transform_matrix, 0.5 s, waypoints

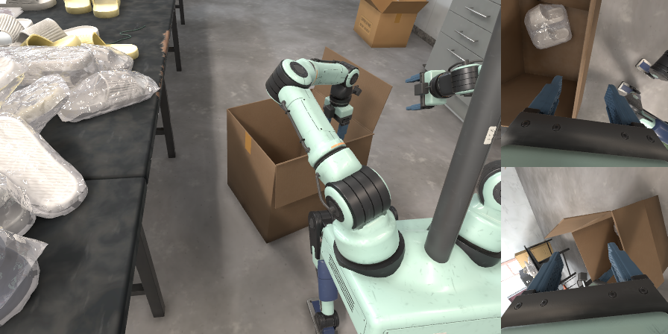R 357 -168 730, 78 2 -62, -62 -1 -78, 75. L 420 33 553, 5 -5 -100, -94 -34 -3, 72. Camera -508 471 1232, 74 -12 -66, -12 -99 4
right matrix: 0.019 -0.620 0.785 0.357 -1.000 -0.010 0.017 -0.168 -0.003 -0.785 -0.620 0.730; gripper: 0.075
left matrix: 0.337 -0.940 0.052 0.420 -0.939 -0.340 -0.052 0.033 0.067 -0.031 -0.997 0.553; gripper: 0.072

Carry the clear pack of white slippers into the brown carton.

left matrix: 0.328 -0.934 0.143 0.408 -0.936 -0.342 -0.084 0.036 0.127 -0.107 -0.986 0.587
